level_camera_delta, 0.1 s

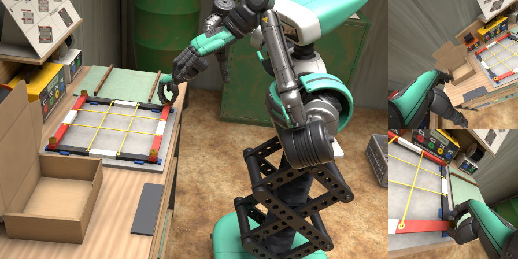R -31 782 1367, 0 100 0, -83 0 56, 14, tips 13 33 124, 25 61 125, 5 62 125, -10 43 56, -22 42 51. L 57 433 884, 0 100 0, 100 0 6, 96, tips 15 12 123, 21 -106 124, 4 -106 125, -13 -107 122, -28 -104 102. Base. Camera 1701, 5 55 83, 100 -9 0

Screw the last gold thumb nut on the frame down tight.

R500499501500503500486t509526490i497486495m500489495r500500500l501499501 L500500500 B500500500
